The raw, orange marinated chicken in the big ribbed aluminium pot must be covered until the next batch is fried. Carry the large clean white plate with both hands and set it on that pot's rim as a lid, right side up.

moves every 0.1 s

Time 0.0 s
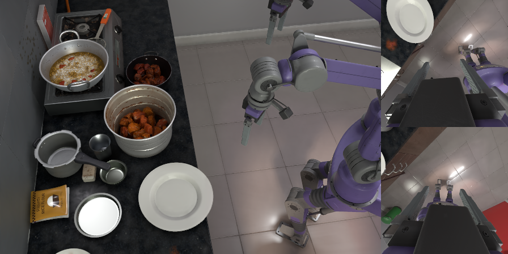C553 R574706505500600500556500583080e667680490 L547719408500600500556500583080e648674415

hold
R498502497499500501500 L499502498501499500500
R496506493498500502500 L499505496503497500500
R492511487496501503500 L498509493506495501500
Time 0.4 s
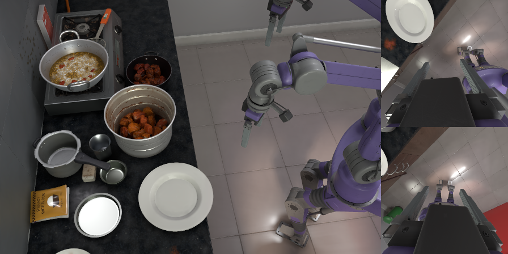C553 R573708503498600498556503583080e668680490 L546721407500600503554497584080e648674415

R488517482494501505495 L497513490508493502495
R484521476492501506500 L495518486510491502500
R482524472491501507492 L494521484512489501494
R480526470491502508500 L493522483513488501500
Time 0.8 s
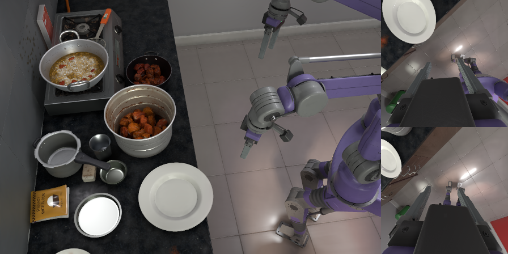C553 R566718492489598487557517580069e672678489 L544729401496598519541485590069e647674416

R480527470490502508493 L493522483514488502493
R480527470490501508500 L493522483514488502500
R480527470490501509492 L493522483513488502492
R480527470490502509500 L492522483513488502500
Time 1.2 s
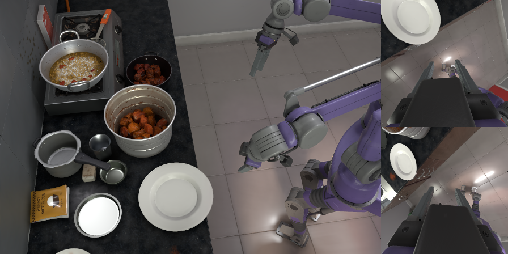C553 R558729479477593473555536575054e675677488 L541738394488592537526467591054e643674416

R480526471490502508492 L493522483513488502492
R480526471490501508500 L492522483513488502500
R480526471490501508492 L492522483513488502493
R480527471491502508500 L492522483513488502500
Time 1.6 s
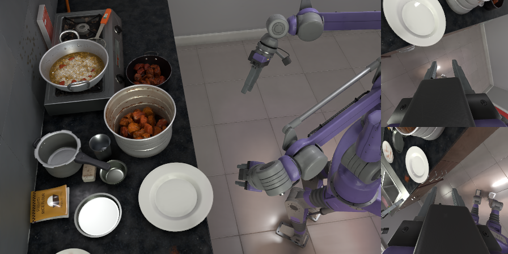C553 R549741467465585461552552568038e675677488 L538748386477583551511450586039e637674413

R480527471491502508493 L492522483513488502493
R481526471490502508500 L491523484513488502500
R481526472490501508494 L491523484513488501494
R481527472490501509500 L491523484514488501500
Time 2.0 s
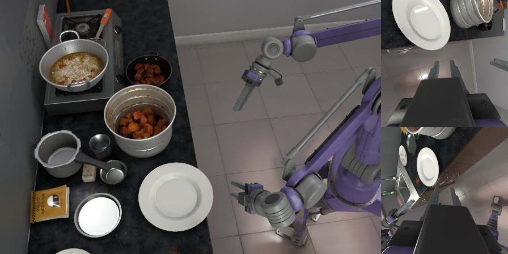C553 R541752454455574450546567558025e670678487 L534757379465571561498434575026e629676406

R480527472490502509496 L491523484514488502496
R481527473490502508500 L491523485513488502500
R481527474491501508500 L491523486513488502500
R481527474491501508500 L490524486513488502500
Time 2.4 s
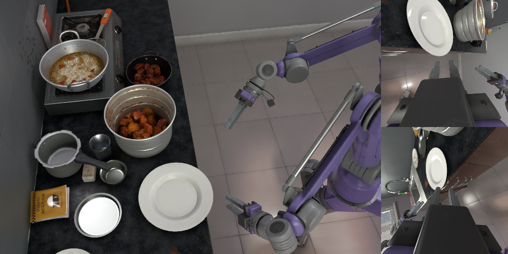C553 R533764443445560442538580546021e661682486 L531767373451556567489420559022e620679396

R481527473490502508500 L490525486513488502500
R482528474490502508500 L489525487513488501500
R482528475491501508500 L489525489513489501497
R482528476491501508500 L489525491513489502500
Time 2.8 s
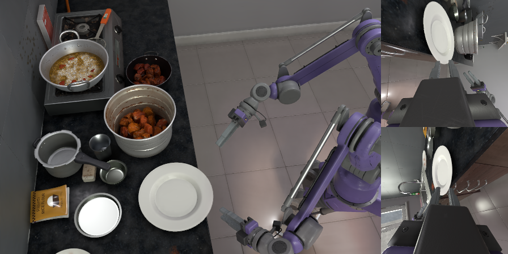C553 R525776431438544436529590533021e648690483 L526778368438542567482410540019e610686384

R483529477491501507500 L489525492513488502500
R485526480492501506500 L490523495512489502500
R488522485493501506500 L492519498509491501500
R492517490495501505500 L494515500507494501500
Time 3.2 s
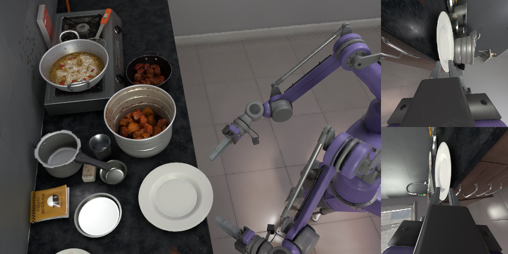C553 R519786424433530432521595522021e635702479 L522787366428529563480404522019e602695374

R494513494496501503500 L495510501505496501500
R496509495497500502500 L496507501503497500500
R497506497 L497505501502498500500
R498503499 L499503501501499500500
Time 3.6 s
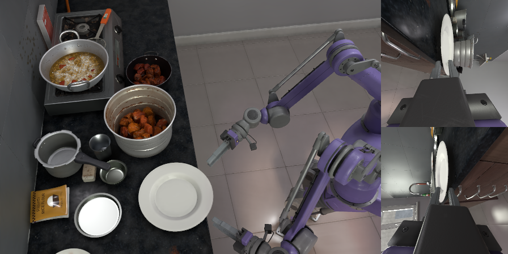C553 R518790422432526432518597519021e631707478 L520790367425526561480403516019e599699372

R499501499500500500500
hold
R500500500
hold
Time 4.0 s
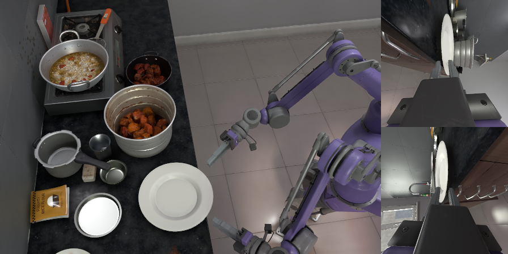C553 R517790422432526432518597519021e630707478 L520790367425526561480403517019e599700372

hold
R497503498 L496503502
R493506494 L492506505
R490508492 L489507507
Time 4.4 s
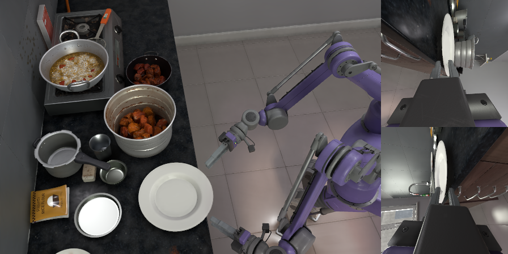C553 R515792420432526432518597519021e629709477 L518792368425526561480403517019e598700372

R489507491 L488507507
R490505490 L488505508
R490504490 L489504508
R492502492 L491503507
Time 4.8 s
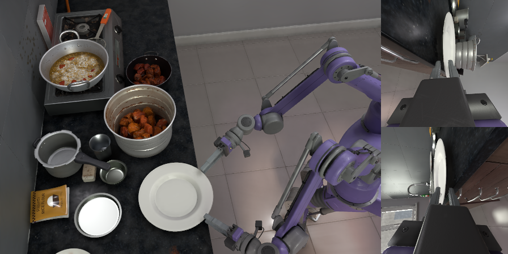C553 R511794416432526432518597519021e627713475 L513794371425526561480403517019e595702373

R494501495 L494501505
L497500502
hold
R500500500
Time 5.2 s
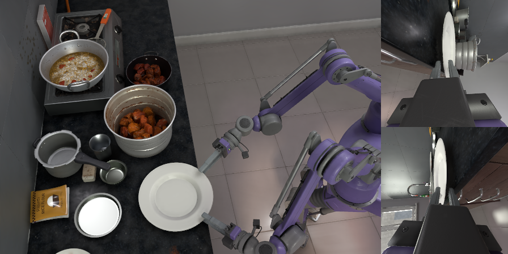C553 R510794415432526432518597519021e626714474 L512794372425526561480403517019e594703374

R500500500500500500479 L500500500500500500481
hold
hold
hold
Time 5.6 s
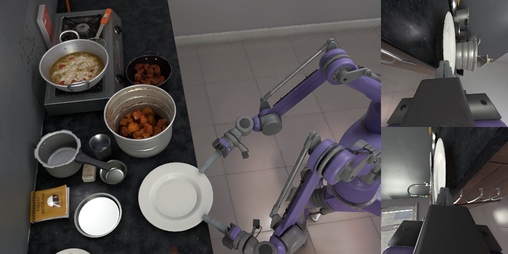C553 R510794415432526432519597518000e626714475 L512794372425526561480403516000e594703374

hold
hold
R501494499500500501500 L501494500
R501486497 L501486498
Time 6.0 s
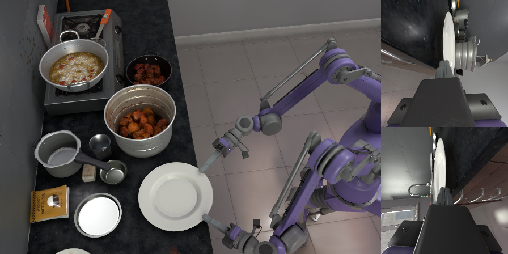C553 R510792415432525431519597517000e626714475 L512792372425526561479403516000e594702374

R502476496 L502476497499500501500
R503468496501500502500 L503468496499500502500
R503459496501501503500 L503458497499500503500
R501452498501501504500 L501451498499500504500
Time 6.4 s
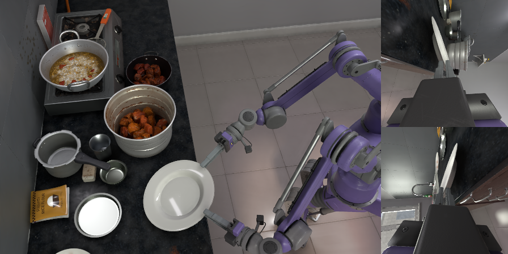C553 R511778413431525432517597518007e632706475 L513778370425525561481403516006e601694379

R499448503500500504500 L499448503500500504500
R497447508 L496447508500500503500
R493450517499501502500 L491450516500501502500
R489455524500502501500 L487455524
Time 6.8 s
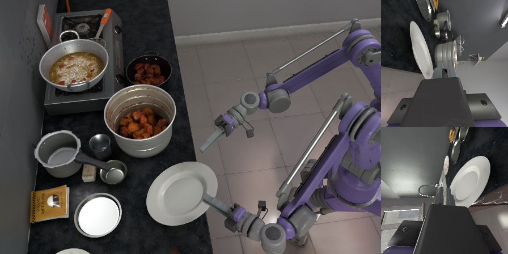C553 R509756418430523433514597518000e641696478 L510756375425523562484403517007e612684390

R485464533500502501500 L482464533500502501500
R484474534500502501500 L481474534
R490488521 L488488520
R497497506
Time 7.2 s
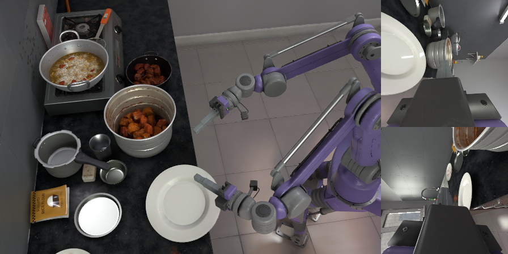C553 R504747429428522434514597518000e643694482 L504747386426523563485403518000e618680399

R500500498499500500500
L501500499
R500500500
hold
